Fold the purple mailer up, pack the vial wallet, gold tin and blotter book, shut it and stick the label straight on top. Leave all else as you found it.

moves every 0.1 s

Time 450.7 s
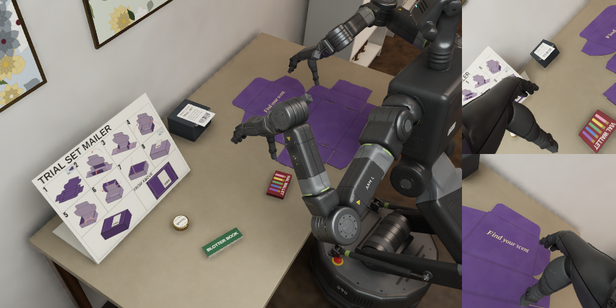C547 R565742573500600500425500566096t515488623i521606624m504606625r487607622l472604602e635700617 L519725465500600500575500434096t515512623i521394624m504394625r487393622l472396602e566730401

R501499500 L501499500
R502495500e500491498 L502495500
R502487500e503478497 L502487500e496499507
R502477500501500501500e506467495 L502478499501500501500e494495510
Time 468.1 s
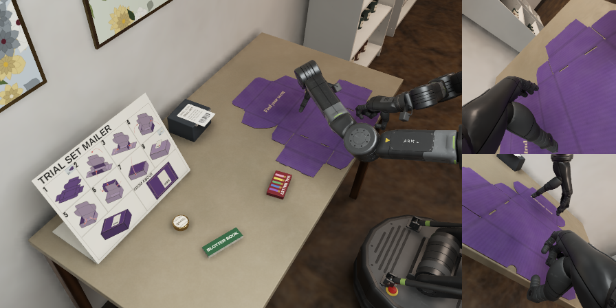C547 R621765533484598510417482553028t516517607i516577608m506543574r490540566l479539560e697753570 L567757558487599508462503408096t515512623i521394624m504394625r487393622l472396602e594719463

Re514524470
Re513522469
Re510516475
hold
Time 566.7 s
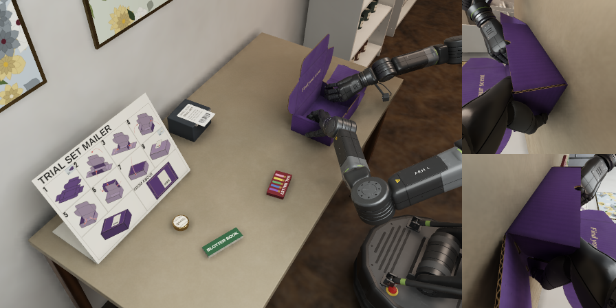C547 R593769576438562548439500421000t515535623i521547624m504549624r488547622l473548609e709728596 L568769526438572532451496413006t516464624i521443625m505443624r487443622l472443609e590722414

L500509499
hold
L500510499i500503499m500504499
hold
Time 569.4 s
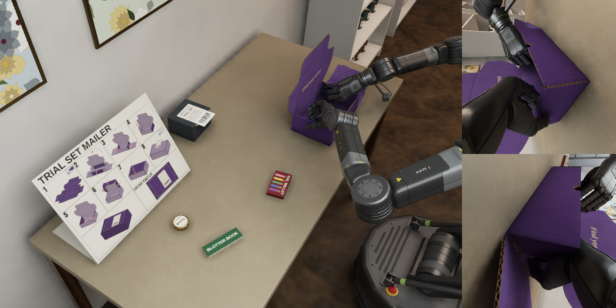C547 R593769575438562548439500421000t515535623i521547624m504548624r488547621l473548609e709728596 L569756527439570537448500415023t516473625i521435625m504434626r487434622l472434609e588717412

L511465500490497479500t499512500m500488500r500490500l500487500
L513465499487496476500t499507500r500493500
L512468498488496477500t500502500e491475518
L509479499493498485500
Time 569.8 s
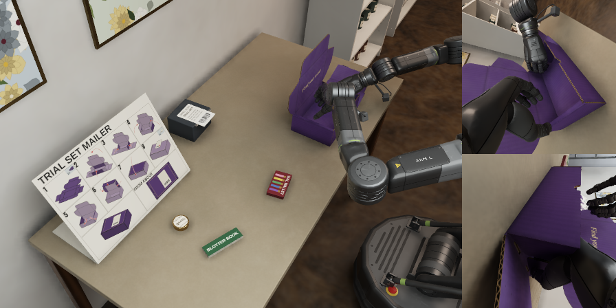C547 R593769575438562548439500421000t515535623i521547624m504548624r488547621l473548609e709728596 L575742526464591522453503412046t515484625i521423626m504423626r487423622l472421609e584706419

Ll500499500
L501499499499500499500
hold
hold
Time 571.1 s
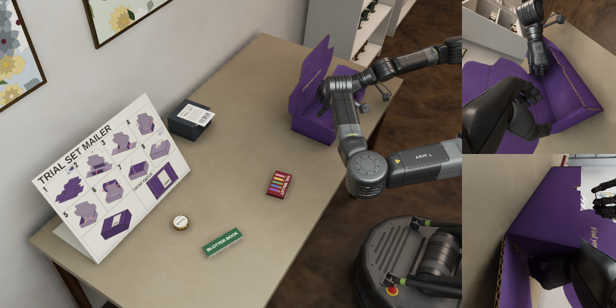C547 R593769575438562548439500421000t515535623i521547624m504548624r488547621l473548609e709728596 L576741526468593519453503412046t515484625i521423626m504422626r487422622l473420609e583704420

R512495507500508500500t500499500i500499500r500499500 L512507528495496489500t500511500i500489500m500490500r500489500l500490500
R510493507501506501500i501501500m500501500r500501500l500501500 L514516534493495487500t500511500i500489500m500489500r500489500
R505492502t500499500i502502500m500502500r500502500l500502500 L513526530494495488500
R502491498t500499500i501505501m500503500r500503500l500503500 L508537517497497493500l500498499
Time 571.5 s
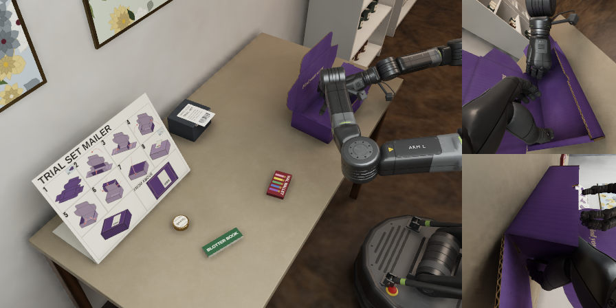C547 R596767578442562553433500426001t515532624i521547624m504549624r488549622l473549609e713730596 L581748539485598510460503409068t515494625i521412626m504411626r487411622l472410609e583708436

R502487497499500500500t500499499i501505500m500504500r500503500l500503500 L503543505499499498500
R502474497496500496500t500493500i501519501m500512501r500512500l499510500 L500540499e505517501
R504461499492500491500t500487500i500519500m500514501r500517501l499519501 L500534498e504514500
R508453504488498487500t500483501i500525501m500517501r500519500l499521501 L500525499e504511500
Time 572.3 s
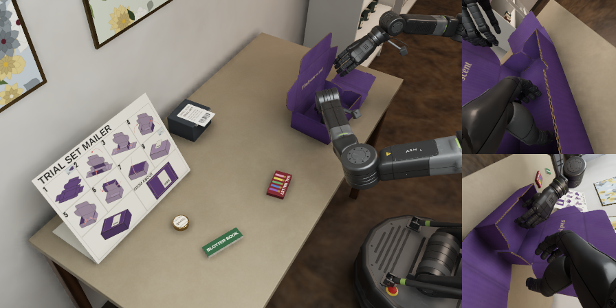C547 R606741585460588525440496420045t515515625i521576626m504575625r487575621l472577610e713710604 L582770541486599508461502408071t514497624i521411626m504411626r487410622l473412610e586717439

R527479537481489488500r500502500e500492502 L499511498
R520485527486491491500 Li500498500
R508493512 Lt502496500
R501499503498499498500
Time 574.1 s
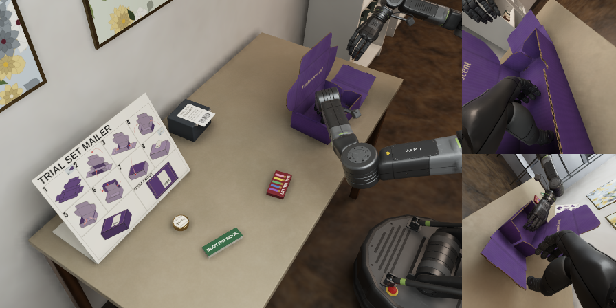C547 R622738604468595497449480417044t515517624i521576626m504576625r487577622l473578610e717709604 L582770541485599508461502408072t515497624i521410626m504411626r487410622l473412609e586717439

R533521540489501503500
R524534530490500503500e510513496
R514546518491499504500e500517495
R504549506493499504500e493520493 Li501500500
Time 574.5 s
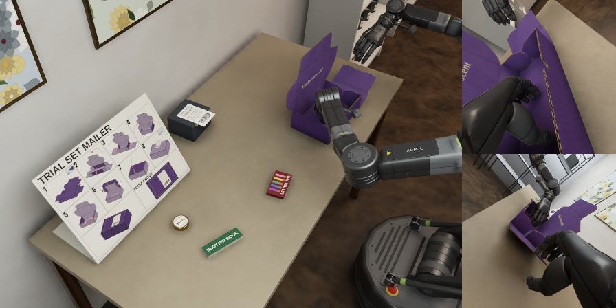C547 R631754615462591482451464421044t515517624i521576626m504576625r487577622l473578610e721715603 L582770541485599508461502408072t515497624i521410625m504411626r487410622l473412609e586717439

R498542499495499503500e490520493 Lt504491501
R492526491497499502500e491514494 Li501501500
R487508485498499502500e495508497 Lt503490501
R483493479497499503500e496504498
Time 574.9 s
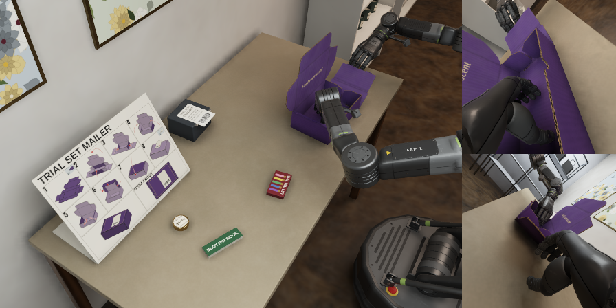C547 R627763610459588477454458422044t515517624i521576626m504576625r487577622l473578610e718721601 L582770541485599508461501408072t515497625i521410625m504411626r487410622l473412609e586717439

R480484474495499503500e496503498 L500511497501500498500t501494500i500502500
R479471475495499504500e496499500 Lt500493500i500504500m500502499
R480466474495498504500e496497501 Lt500492500i500505500
R479471474495498504500 Lm500502500
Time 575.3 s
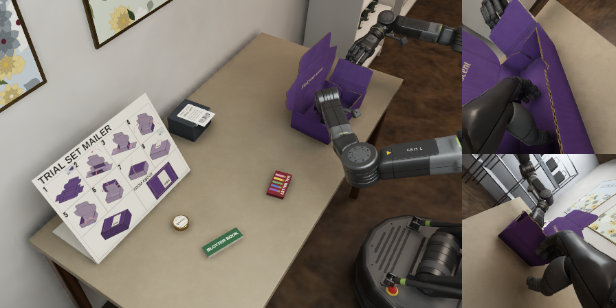C547 R619751599455584469458450425044t515517624i521576626m504576625r487577622l473578610e716721600 L582770541486599508461502408071t514498624i521411625m504412625r487410622l473412609e586717439

R478482473495499504500 L500511497t501493501i500503501m500500501
R477490471494499504500 Lt501494501i500502501
R477495471494498504500 Lt501495500m500499500
R476500470494498505500m500501500 Lt501496500i500501500
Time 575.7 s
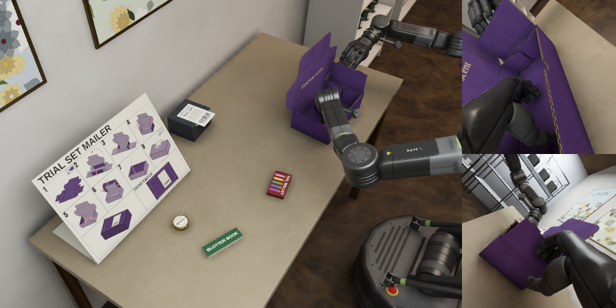C547 R609747586451578461463441428044t515517624i521576626m504576625r487577622l473578610e711724598 L582770541486599508461502408071t514498624i521412626m504412625r487410622l473411609e586717439

R478507471495499504500e487512492 Lt501495501
R484514473m500502500 Lt501495501
R490519477501500500500m500501500
R494517481505501499500 Lt501496500
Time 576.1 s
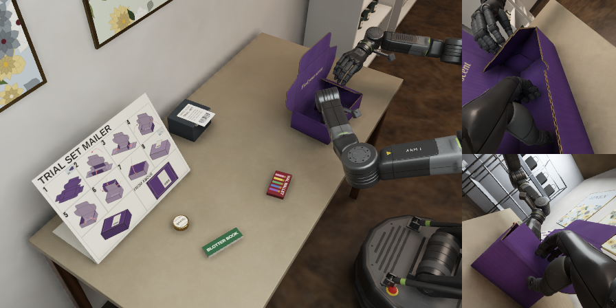C547 R603753576449576459465438430044t515517624i521575625m504577625r487577622l473578610e707729595 L582770541486599508461502408072t514498624i521412625m504412625r487410622l473411609e586717439

R495511485509502498500m500499500 Lt501495500
R495507489512503494500
R494505493514504490500i500501500
R495505496515504489500 Lt501496501
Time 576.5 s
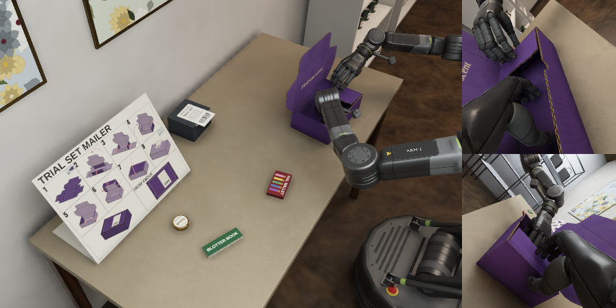C547 R602756572455586476456456422045t515517624i521577625m504576625r487577622l473578610e707727596 L582770541486599508461502408072t514498624i520411625m504412625r487410622l473411609e586717439

R495506496514504489500 Li501500500
R496508497514505489500e492481506 Lm500499500
R496510497513504490500i500499500e491482505
R497511498511504492500 Lt501497500
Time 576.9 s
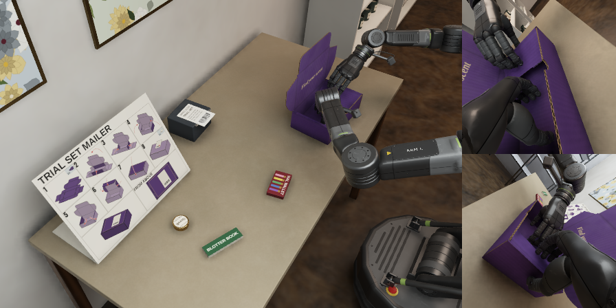C547 R601759572467594495447477418045t515517624i521577625m504576625r487577622l473578610e703719599 L582770541486599508461502408072t514498624i521411625m504411625r487410622l473411609e586717439

R497513499509503493500
R498513499507502495500
R499512500504501497500i500498500
R500508500
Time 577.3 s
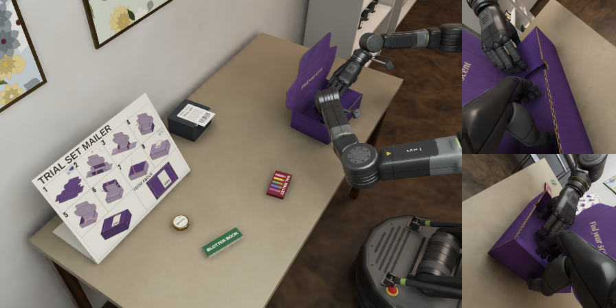C547 R600764572474596506443489419045t515517624i521577625m504576625r487577622l473578610e701717599 L582770541486599508461502408072t514498624i521411625m504411625r487410622l473411609e586717439

R500503500501500499500
hold
hold
R500506501502501498500t500503500i500499500m500496500r500497500l500499500
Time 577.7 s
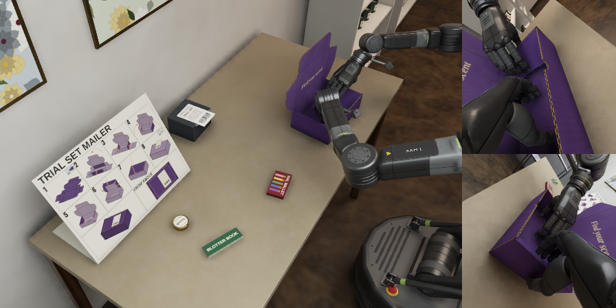C547 R601765572475596507443490419044t515517624i521577625m504576625r487577622l473578610e700717599 L582770541486599508461502408072t514498624i521411625m504411625r487410622l473411609e586717439

R500511502504502497500t500505500i501500500m500495500r500495500l500497500
R500511502505502497500i501500500m500495500r500495500
R501507502504501497500t500504500i500501500m500501500r500495500l500497500
R501503502503501497500t500504500i499500500r500495500l500497500
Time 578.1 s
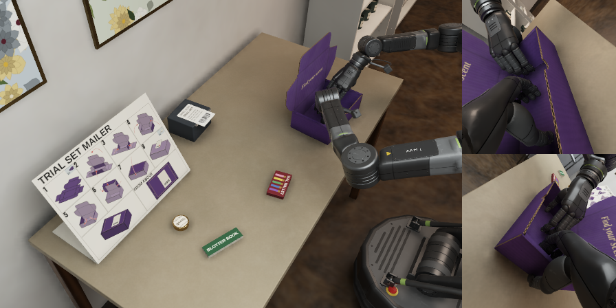C547 R601769573479597513441498420038t515522624i521577625m504574625r487570622l473575610e699717598 L582770541486599508461502408072t514498624i521411625m504411625r487410622l473411609e586717439

R501501502502501498500t500504500r500495500l500497500
R500500501501500500500t500504500r500501500l500497500
R501500502499499501500t499504500r500501500l500496500
R502499503496499503500t499504500l500496500
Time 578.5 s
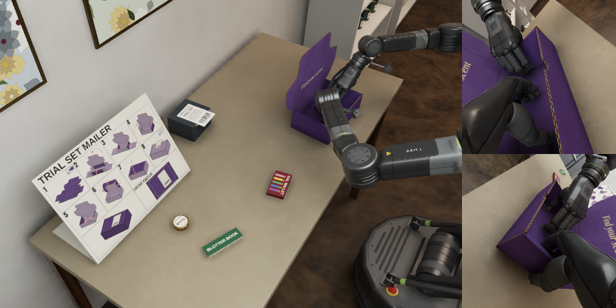C547 R602769574479597513441498419035t515527624i521577625m504575626r487571622l473571610e699717599 L582770541486599508461502408072t514498624i521411625m504411625r487410622l473411609e586717439

R502499503494498505500t500505499i500496500m500498500r500498500l500501500
R502498504492498506500t501516495i500490498m500494498r500497499
R503498504491498506500t503525490i500484497m500491497r500495498
R502499503493498505500t503525490i500485497m500492498r501495499
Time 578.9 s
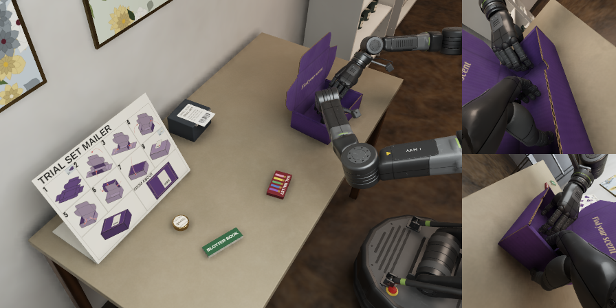C547 R603769575471596501444484419022t516534622i521572625m504571624r487569621l473572610e704720598 L582770541486599508461502408072t514498624i521411625m504411625r487410622l473411609e586717439

R501498501494498505500t502523491i500486497m500491498r501495499l500498500
R501497500i500486497
R500498500500500500500i499485497m500491498r500494499l500497500
R499498498506502495500t502522491i499485496l500497500
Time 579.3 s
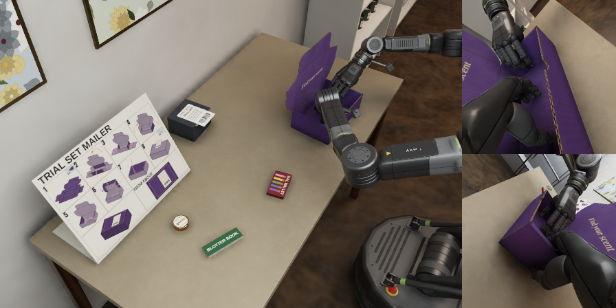C547 R603769575469595498445481419018t516536622i521569625m504568625r488567621l473570610e705722598 L582770541486599508461502408072t514498624i521411625m504411625r487410622l473411609e586717439

R498499497511503491500t502523491m501492498e489482504
R497501497513504490500i500487496r500495499l500498500
R498501498512504491500t502525490
R499502499508503494500
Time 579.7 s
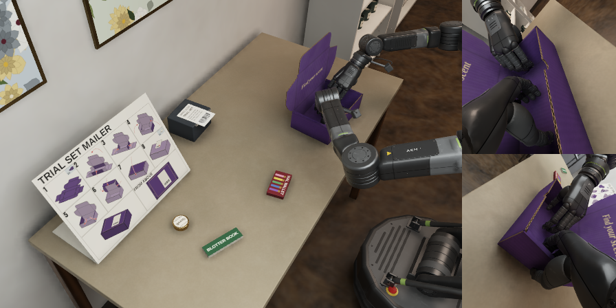C547 R602768575481597516440502420018t516534624i521567624m505566624r487565621l473567610e700715599 L582770541486599508461502408072t514498624i521411625m504411625r487410622l473411609e586717439

Rt502527488m500494499l500499500
hold
hold
R501502502495499503500
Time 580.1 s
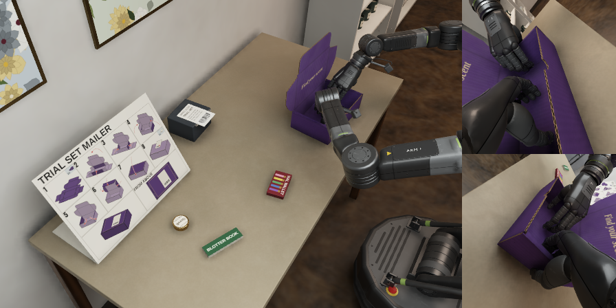C547 R602768575481597517440502420018t516534624i521567624m504566624r487565621l473567610e699715599 L582770541486599508461502408072t514497624i521411625m504411625r487410622l473411609e586717439

R502501503490497507500
R502500503487496509500
R502499503487496510500
R501499501491497507500i500488497m500493498r501495499l500499500
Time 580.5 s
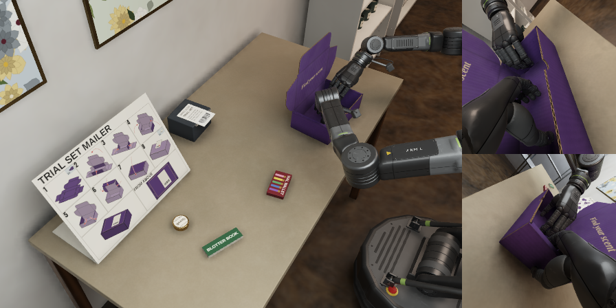C547 R603769576468595498446480419013t515538622i521566624m504566625r487565621l473567610e705721599 L582770541486599508461502408072t514498624i521411625m504411625r487410622l473411609e586717439

R499498499498499502500
R497498496505502495500t502522490i500488497m500493498l500498499
R496499495511504491500r500495498
R496500495513504490500t502523490e485481504
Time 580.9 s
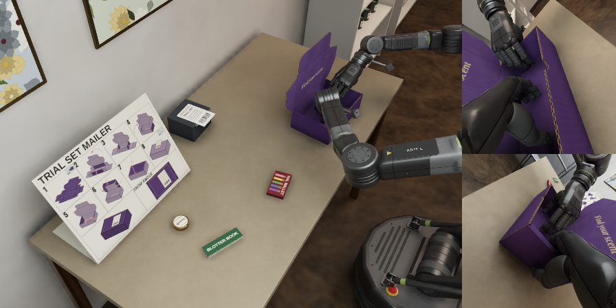C547 R603769575475597508442492419011t516537623i521564624m504564624r488563621l473564609e703719599 L582770541486599508461502408072t514498624i521411625m504411625r487410622l473411609e586717439

R497501496512504491500i499490497r500496499
R497501497508503494500t502525489m500496499r500498500
Ri499492498
hold
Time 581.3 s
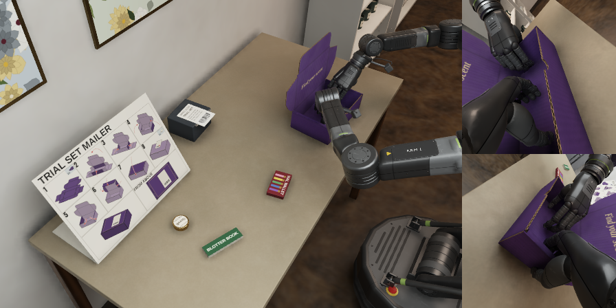C547 R603769575482597518440503420011t515536623i520563624m504563624r488562621l473564609e699714599 L582770541486599508461502408072t514498624i521411625m504411625r487410622l473411609e586717439

hold
R499501500495498503500
R500500501489497507500
R501499501487496510500t502526488m500497499r500497499
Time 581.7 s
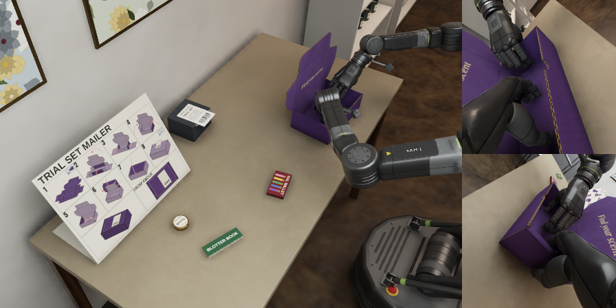C547 R603769575475597507442491419011t515537623i520564624m504563624r487563621l473564609e702716599 L582770541486599508461502408072t514498624i521411625m504411625r487410622l473411609e586717439

R501499501487496510500
R500498500492498507500i500491497
R498498498498500502500t503523489
R497498496505502496500t503524490i500489497m500494499r501495499l500499500
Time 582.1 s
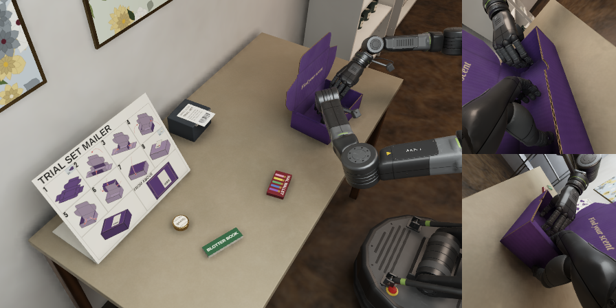C547 R603769576469595498445481419008t515540622i520563624m504563624r487563621l473565609e705721599 L582770541486599508461502408072t514498624i521411625m504411625r487410622l473411609e586717439

R496499494511503492500
R495500494513504490500i500490497
R495501495512504491500t502525488e483483501
R496501497507503494500
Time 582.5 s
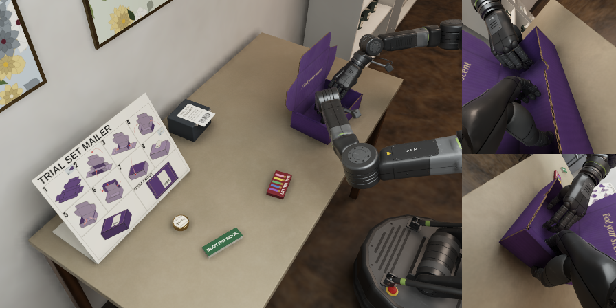C547 R603769575481597517440502420008t515538623i521561624m504561624r488561621l473564609e700714600 L582770541486599508461502408072t514498624i521411625m504411625r487410622l473411609e586717439

Ri500493498m501497499
R498502498501500499500
hold
hold
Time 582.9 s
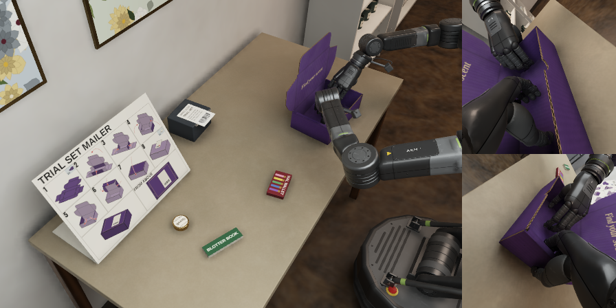C547 R603769575482597518440504420008t515538623i521561624m505561624r488561621l473564609e699713600 L582770541486599508461502408072t514498624i521411625m504411625r487410622l473411609e586717439

R499501499495499504500
R500500500489497508500
R500499500486496510500
R500498499487496510500t503526488i499491498m500495499r500497499
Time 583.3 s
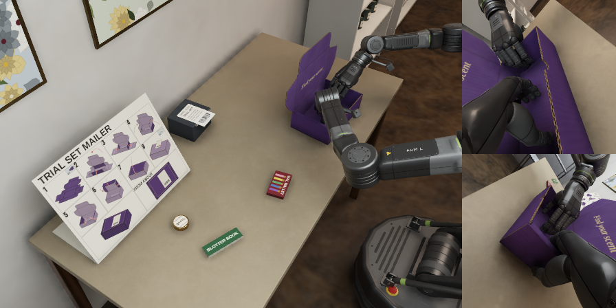C547 R603769576471596502444485419006t515540623i521561624m505561624r488561621l473564609e703718600 L582770541486599508461502408072t514498624i521412625m504411625r487410622l473411609e586717439

R499498498492497507500i499491497r500496499
R498498497498499502500m500495498
R496498495505501496500i500491497r500495498l500499500
R495499494510503492500
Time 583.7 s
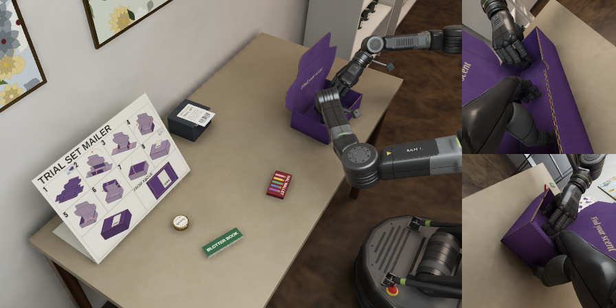C547 R603769576472596503444486418004t515541623i521560624m504560624r487560621l473564609e704719599 L582770541486599508461502408072t514498624i521412625m504411625r487410622l473411609e586717439

R495500494513504490500
R495501494512504491500
R496501495508503494500m500496499r501497499
Rt503526488
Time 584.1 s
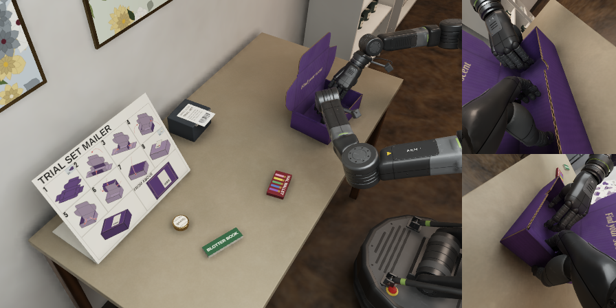C547 R603769576483597518440504420004t515540623i521559624m504559624r488559620l473563609e699714600 L582770541486599508461502408072t514498624i521412625m504411625r487410622l473411609e586717439

R497501497i500493497
hold
R497501497499500501500
R498500498494498504500
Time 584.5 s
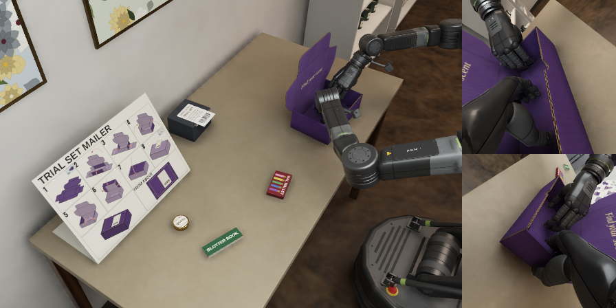C547 R603769576482597517440502420004t515540623i521559623m504559624r488559620l473563609e699714600 L582770541486599508461502408072t514498624i521412625m504411625r487410622l473411609e586717439

R499499499489497508500i499493498e511507501
R500499499487496510500
R500498499487496510500
R499498498491497507500i500492497
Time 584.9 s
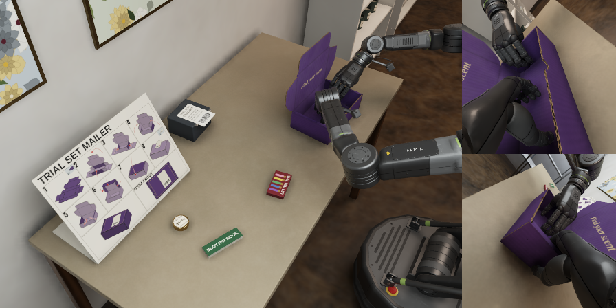C547 R604769576469595498445480419004t515541623i521560624m504560625r488561621l473564609e705718600 L582770541486599508461502408072t514498624i521412625m504411625r487410622l473411609e586717439

R497498497497499502500t504525488
R496498495505502496500l500499500
R495499494511504492500
R495500493513504491500m500495497
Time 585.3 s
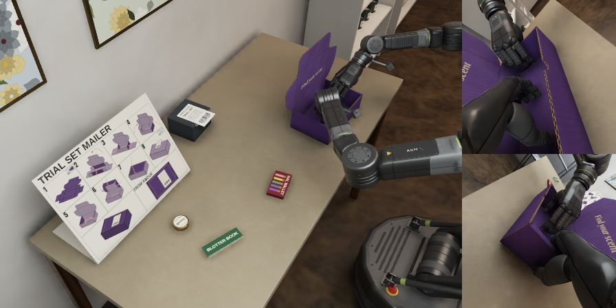C547 R603769576476597508442492419004t515541623i521560624m504560625r488560621l473563609e703716600 L582770541486599508461502408072t514498624i521412625m504411625r487410622l473411609e586717439

R495501494512504491500
R496501495507502494500l500499500
R497501496503501498500m500496499
hold
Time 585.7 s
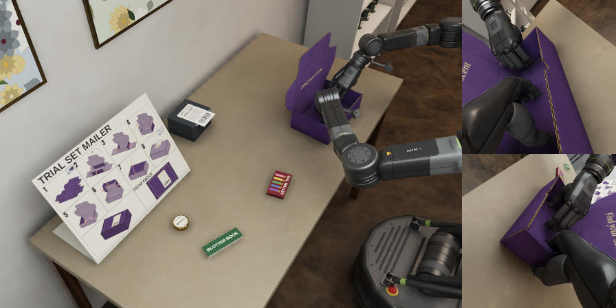C547 R603769576483597518439504421004t515540623i521559624m504560624r488560620l473562609e699712600 L582770541486599508461502408072t514498624i521412625m504411625r487410622l473411609e586717439

hold
R498501498503500502500t503523490i499494498r500498500
R498502498507501504500t503519492i500496499m500498499r500499500
R498502499510501509500t502515494i500498500m500499500
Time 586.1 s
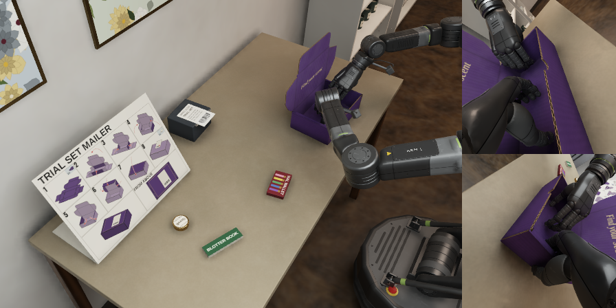C547 R603769576478594525439506421005t515540623i521559624m504560624r488560621l473562609e700712600 L582770541486599508461502408072t514498624i521412625m504411625r487410622l473411609e586717439

R498502500512501513500t502513495i500499500r500498499
R498501500511500515500t501511496i500499500m500499500
R497501501510499516500t500510496
R498501501511499516500t500509497i500499500r500498499
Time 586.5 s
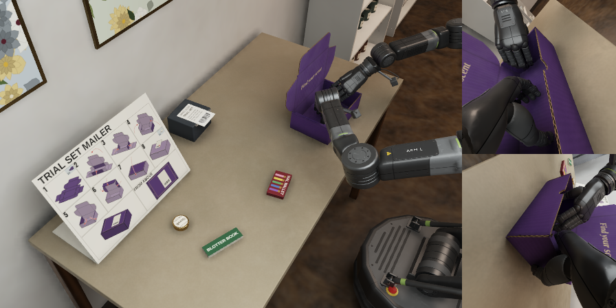C547 R602769577458583538438505422006t516541623i521561625m504562625r488561621l473562609e707714602 L582770541486599508461502408072t513498624i520411625m504411625r487410622l473411609e586717439

R498501501511500515500t500508498
R498502501509500512500t500507498
R498503501507500509500
R499507501505500506500t497507497
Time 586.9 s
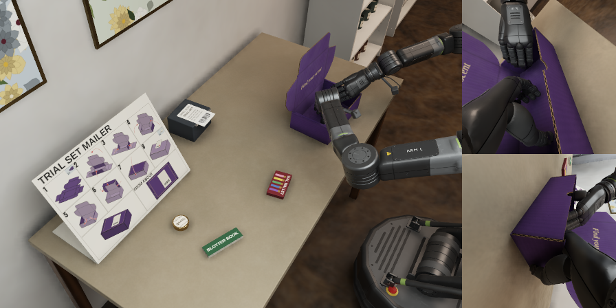C547 R601768577447571546437504422006t519540624i521561625m504561625r488561621l473562609e712719601 L582770541486599508461502408072t513498624i520411625m504411625r487410622l473411609e586717439

R500509500i500499499r500499500
R500511500t495507497
R500511500
R500511501t499509497i499498499
